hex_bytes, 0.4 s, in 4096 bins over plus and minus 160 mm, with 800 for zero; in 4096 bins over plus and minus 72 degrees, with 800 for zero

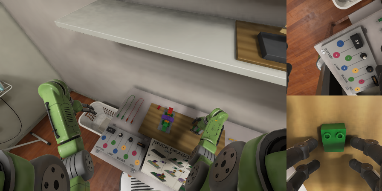R 395 866 318, -18 98 9, -48 0 -88, 45, tips 18 -30 146, 18 30 146, -18 30 147, -18 -30 146. L -357 617 286, 0 100 0, 81 0 58, 126, tips 18 74 147, 18 -74 147, -18 -74 147, -18 74 147. Base. Camera 900, 0 81 58, 100 0 0

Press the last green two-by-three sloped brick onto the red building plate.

7FF7F881A800800800A4A80080E8008007F18008007EA7FE80080F800800800800800800800000800800800800800800800800800800800800800800800
